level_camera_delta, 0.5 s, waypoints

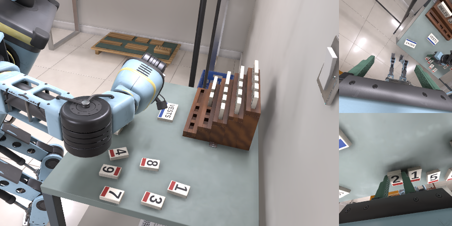R -96 572 772, -36 93 11, -29 0 -96, 33. L -115 210 1113, 0 100 0, 21 0 -98, 110. Base. Camera 594, 5 58 82, 100 -8 0

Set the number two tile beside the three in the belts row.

R582440508485499441467 L500500500 B500500500
